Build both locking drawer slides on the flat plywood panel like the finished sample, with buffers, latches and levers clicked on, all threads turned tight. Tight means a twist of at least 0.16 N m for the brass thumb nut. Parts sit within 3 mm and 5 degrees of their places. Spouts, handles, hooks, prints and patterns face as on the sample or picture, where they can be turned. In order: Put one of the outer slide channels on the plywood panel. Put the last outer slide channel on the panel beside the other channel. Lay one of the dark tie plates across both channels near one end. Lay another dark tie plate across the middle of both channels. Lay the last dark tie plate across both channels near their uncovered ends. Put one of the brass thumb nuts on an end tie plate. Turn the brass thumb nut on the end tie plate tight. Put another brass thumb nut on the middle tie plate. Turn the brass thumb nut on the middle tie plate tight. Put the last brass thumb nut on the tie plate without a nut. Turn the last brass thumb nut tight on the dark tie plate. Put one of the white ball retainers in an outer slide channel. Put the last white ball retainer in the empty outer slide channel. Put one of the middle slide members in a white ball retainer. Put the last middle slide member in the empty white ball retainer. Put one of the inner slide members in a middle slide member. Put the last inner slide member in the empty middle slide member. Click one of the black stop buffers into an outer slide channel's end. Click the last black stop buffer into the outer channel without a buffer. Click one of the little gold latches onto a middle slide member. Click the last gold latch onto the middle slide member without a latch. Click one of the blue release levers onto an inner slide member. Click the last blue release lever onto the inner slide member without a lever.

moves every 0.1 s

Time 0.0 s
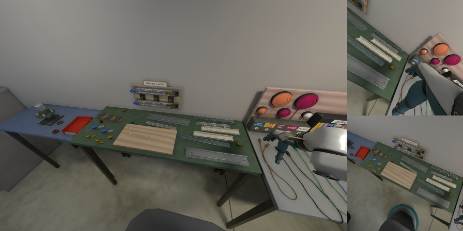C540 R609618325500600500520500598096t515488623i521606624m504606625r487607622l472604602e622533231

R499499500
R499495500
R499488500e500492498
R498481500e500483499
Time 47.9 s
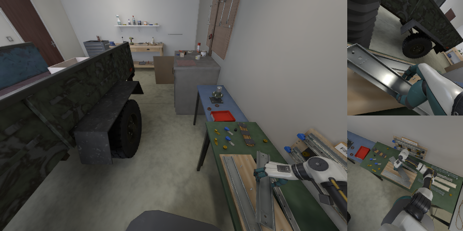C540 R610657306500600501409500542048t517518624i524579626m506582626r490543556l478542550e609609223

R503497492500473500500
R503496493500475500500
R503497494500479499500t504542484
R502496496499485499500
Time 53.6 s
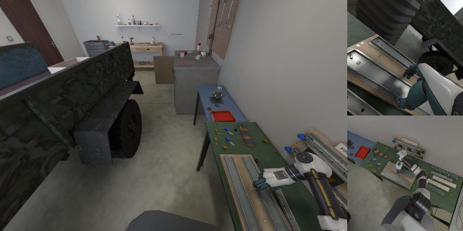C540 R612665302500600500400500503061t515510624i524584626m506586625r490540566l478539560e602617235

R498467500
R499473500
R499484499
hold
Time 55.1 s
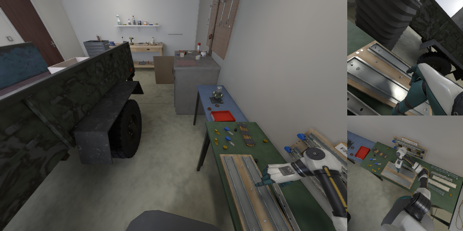C540 R612656302500600499400500503072t515488623i516606624m506543579r490541566l478539560e606613233

Rm500500495
hold
hold
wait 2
R499498510500506500500t500505501i500490502
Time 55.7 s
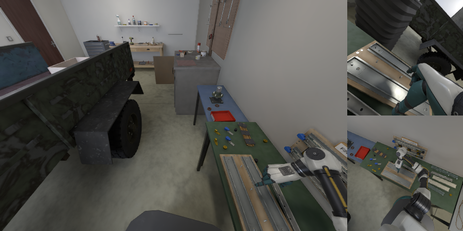C540 R612656302500600499400500503072t515488623i515606624m506544575r490541566l478539560e606613233

R500498522500514500500t500512502i500482502
R500498539501525500500t500514501
R501498551501533499500t500513500i500488500
R502498559500538499500t500510500i500496500
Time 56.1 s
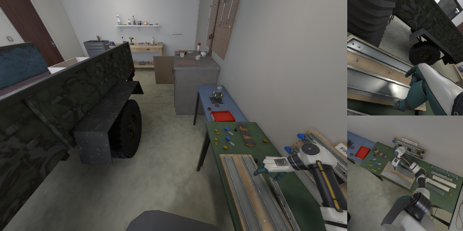C540 R613656315500600500405500532049t515502625i515588626m506544575r490541566l478539560e603615240

R502498561500539499500t500505500i500496500
R502498560501539499500t500506500i500497500
R502498560501539499500t500510500i500490500m500500499r500500499l501500499
R502498560501540499500t500503500i500498500r500499500l501500500
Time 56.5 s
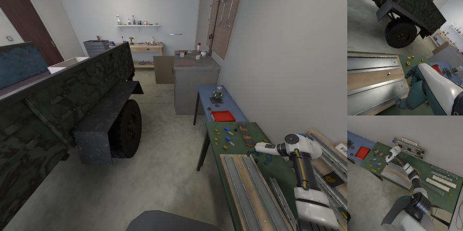C540 R614656338500600499434501575038t515510625i515582626m506544575r490541566l478539560e594617254

R501498559501539499500t501510499i501489499m500500499r500500499l501500499
R501498555501536499500t500498500i500504500m500500501r500500501l500500501
R501498547501531499500
R501498534501523499500
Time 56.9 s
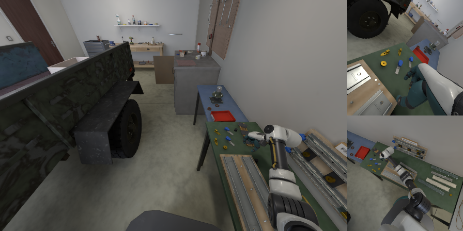C540 R615656360499600499476501597034t515514624i515580626m506544575r490540566l479539560e583616269

R500498521501515498500
R500497509m500500499l500500499
R499498503501503499500
R499498500
